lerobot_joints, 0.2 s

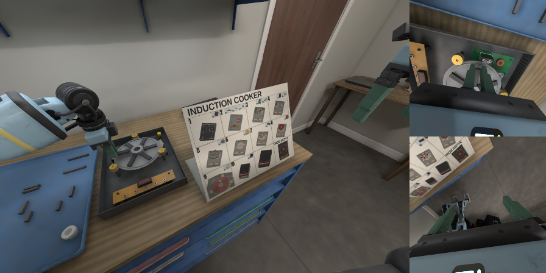R joints 25 128 17 103 130 -92 21, 402 -420 1155, 0 0 -100, 0 -100 0, 110. L joints 113 42 -77 85 -95 99 -29, 578 272 941, 0 0 -100, 95 33 0, 13. Torso joints 392. Base. Camera 203 -11 1305, 75 -10 -65, -13 -99 0
{"right_j1.pos": 24.5, "right_j2.pos": 128.0, "right_j3.pos": 17.4, "right_j4.pos": 103.2, "right_j5.pos": 129.7, "right_j6.pos": -91.9, "right_j7.pos": 21.1, "right_grip.pos": 100, "left_j1.pos": 112.7, "left_j2.pos": 42.3, "left_j3.pos": -77.5, "left_j4.pos": 85.2, "left_j5.pos": -94.7, "left_j6.pos": 98.5, "left_j7.pos": -28.8, "left_grip.pos": 12, "t1.pos": 392.3, "forward.pos": 0.0, "left.pos": 0.0, "turn_left.pos": 0.0}

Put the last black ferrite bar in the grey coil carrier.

{"right_j1.pos": 24.6, "right_j2.pos": 128.0, "right_j3.pos": 17.4, "right_j4.pos": 103.2, "right_j5.pos": 129.7, "right_j6.pos": -91.9, "right_j7.pos": 21.1, "right_grip.pos": 100, "left_j1.pos": 112.1, "left_j2.pos": 42.1, "left_j3.pos": -77.6, "left_j4.pos": 85.0, "left_j5.pos": -95.1, "left_j6.pos": 97.9, "left_j7.pos": -28.8, "left_grip.pos": 0, "t1.pos": 392.3, "forward.pos": 0.0, "left.pos": 0.0, "turn_left.pos": 0.0}
